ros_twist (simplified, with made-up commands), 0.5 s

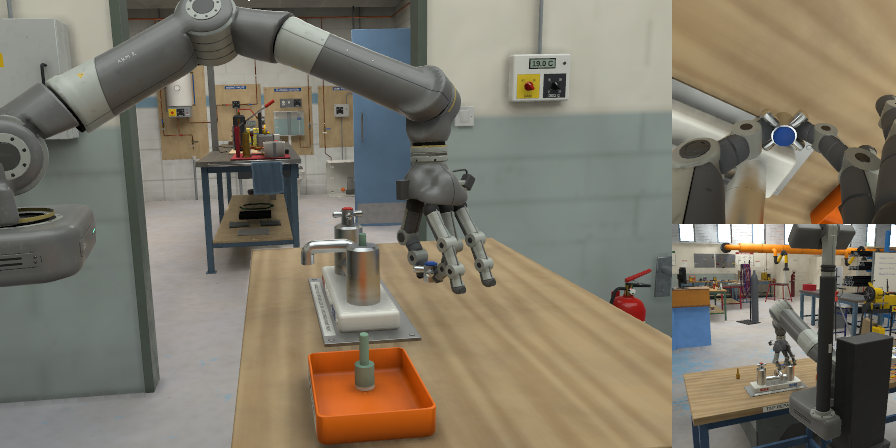R 714 -144 88, 0 -4 -100, 29 -96 4, 16, tips 0 -21 174, 30 98 175, 0 18 177, -30 95 176. Camera 304 -1018 349, 27 95 -19, 96 -28 -3

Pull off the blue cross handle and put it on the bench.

twist: {linear: {x: 0.010, y: -0.002, z: -0.117}, angular: {x: -0.01, y: 0.01, z: -0.04}}
gripper: {position: 0.001}
thumb: {thumb_x: 0.000, thumb_y: 0.000, thumb_z: 0.000}
index: {index_x: 0.000, index_y: 0.000, index_z: 0.000}
middle: {middle_x: 0.000, middle_y: 0.000, middle_z: 0.000}
ring: {ring_x: 0.000, ring_y: 0.000, ring_z: 0.000}
